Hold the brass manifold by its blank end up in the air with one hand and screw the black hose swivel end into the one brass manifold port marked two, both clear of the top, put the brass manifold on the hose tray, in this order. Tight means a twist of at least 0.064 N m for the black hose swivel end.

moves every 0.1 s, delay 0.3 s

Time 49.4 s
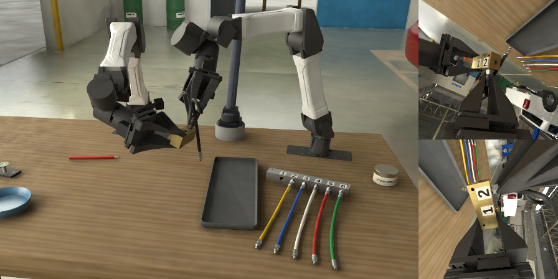C523 R486600477586530459532405499030 L489594488483559421595530501011

L498501501480563502500
L499501502480563502500
L500500503480562502500
L501501502482558502500
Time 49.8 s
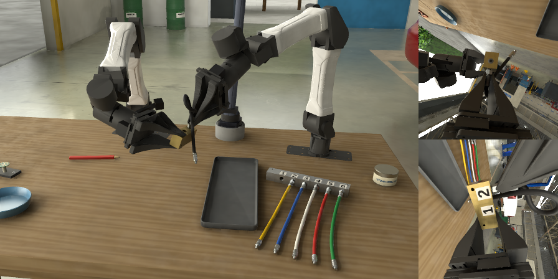C523 R486600477586530459532405499030 L488593488430542441571524433011

L501501502485552501500
L502500502488540501500
L502500501493526501514
L501500500498510501500
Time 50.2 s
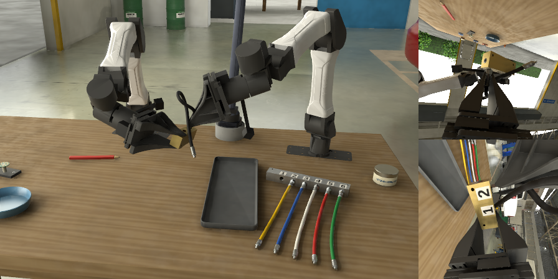C523 R486600477586530459532405499030 L487594489405532502498501400011

L499499499501497501500
L498500497505480500500
L499500496510464499500
L498498497514450499500
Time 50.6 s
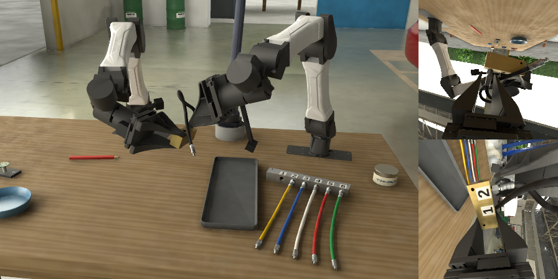C523 R486600477586530459532405498030 L488594490412533535460490409025

L498496497517442500500
L499496496518438500500
L502497495518436500500
L503498494518435500500
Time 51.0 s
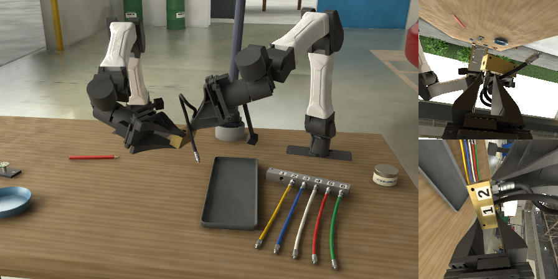C523 R486600477586530459532405498030 L488595489406534502499503400025

L505500495519435499500
L505498496517440498500
L505498498514446498500
L505499499510459498500
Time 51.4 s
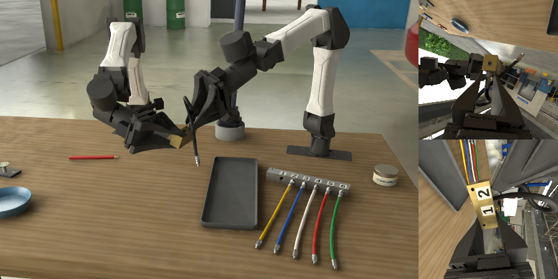C523 R486600477586530459532405498030 L487595489431543441571525435025

L505500499507472498484
L503502498503488498500
L502503497499502498500
L499501497493519500496
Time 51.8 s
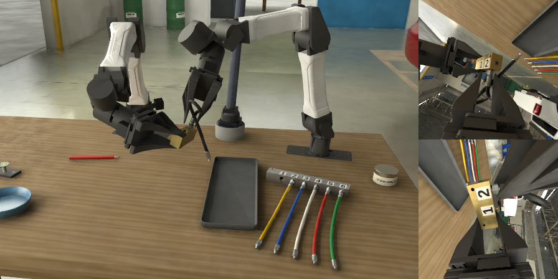C523 R486600477586530459532405498030 L488594488481559421595532501025

L498501497489534501500
L497502498485547501500
L496502499482555502500
L496502500481560502500
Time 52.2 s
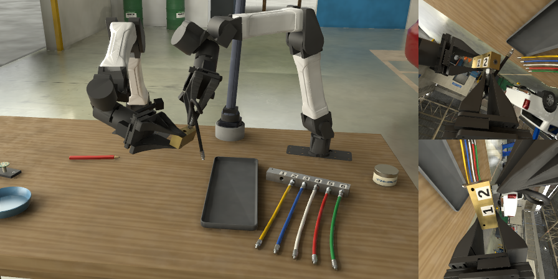C523 R486600477586530459532405499030 L489594488483559421595530502011

L497502501480561502500
L497502502480562502500
L499502503481560502500
L499502503483557502500
